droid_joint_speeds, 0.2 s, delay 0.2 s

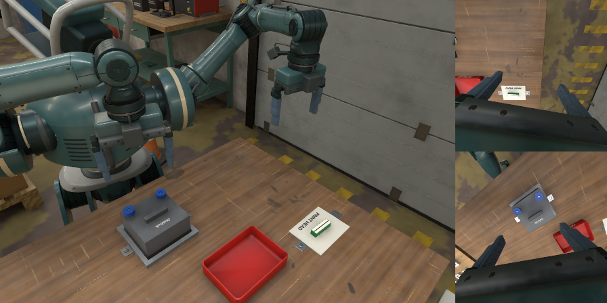R joints 129 9 -91 89 -51 95 -91, 348 34 206, 0 0 -100, 12 99 0, 110. L joints 9 127 6 101 129 -97 12, 332 430 208, 0 0 -100, 0 100 0, 110. Torso joints 263. Base. Camera 843 -44 586, -71 39 -59, 49 87 0

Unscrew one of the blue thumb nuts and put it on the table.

[0.34, -0.13, -0.42, 0.20, 0.37, -0.48, 2.09, 0.29, 0.01, -0.02, -0.02, 0.03, -0.02, 0.02, 0.01, 0.00, 0.010, 0.000, 0.000, 0.00]
